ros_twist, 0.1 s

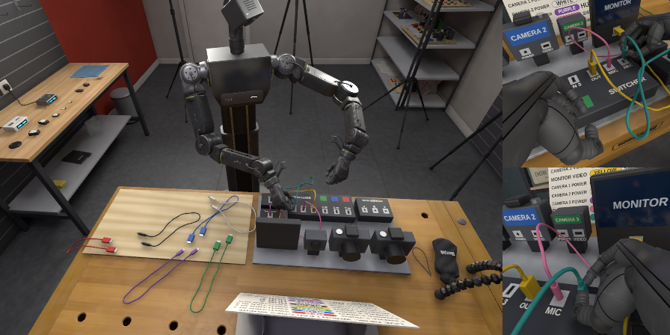R 612 124 72, 25 72 -65, 94 -33 0, 3, tips 14 26 90, 15 47 92, 5 38 52, -9 36 47, -18 35 43. L 522 284 102, -23 -46 -85, -95 29 10, 9, tips 15 -24 90, 15 -55 92, 6 -36 62, -8 -34 55, -18 -33 50. Base. Camera 1271 -134 925, -73 10 -68, 17 98 -4

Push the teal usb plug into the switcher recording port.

right_twist: {linear: {x: 0.004, y: -0.001, z: -0.018}, angular: {x: 0.00, y: 0.00, z: 0.00}}
right_gripper: {position: 0.000}
right_thumb: {thumb_x: 0.000, thumb_y: 0.000, thumb_z: 0.000}
right_index: {index_x: 0.000, index_y: 0.000, index_z: 0.000}
right_middle: {middle_x: 0.000, middle_y: 0.000, middle_z: 0.000}
right_ring: {ring_x: 0.000, ring_y: 0.000, ring_z: 0.000}
right_little: {little_x: 0.000, little_y: 0.000, little_z: 0.000}
left_twist: {linear: {x: 0.000, y: 0.000, z: 0.000}, angular: {x: 0.00, y: 0.00, z: 0.00}}
left_gripper: {position: 0.009}
left_thumb: {thumb_x: 0.000, thumb_y: 0.000, thumb_z: 0.000}
left_index: {index_x: 0.000, index_y: 0.000, index_z: 0.000}
left_middle: {middle_x: 0.000, middle_y: 0.000, middle_z: 0.000}
left_ring: {ring_x: 0.000, ring_y: 0.000, ring_z: 0.000}
left_little: {little_x: 0.000, little_y: 0.000, little_z: 0.000}
cmd_vel: {linear: {x: 0.000, y: 0.000}, angular: {z: 0.00}}
